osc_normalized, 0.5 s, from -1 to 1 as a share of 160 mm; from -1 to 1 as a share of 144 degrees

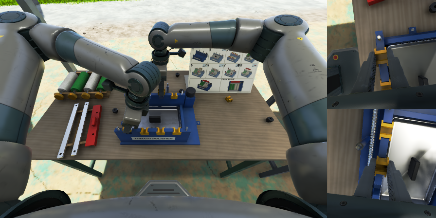R 581 11 134, 0 0 -100, -100 0 0, 22. L 371 147 136, 0 38 -93, 100 0 0, 22. Base. Head 0 52. Camera 131 0 567, 61 0 -79, 0 -100 0

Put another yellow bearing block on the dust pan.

[0.001, 0.001, -0.071, 0.000, 0.000, 0.000, 1.00, 0.000, 0.002, -0.138, 0.000, -0.002, -0.002, 1.00, 0.000, 0.000, 0.000, 0.000, 0.000]
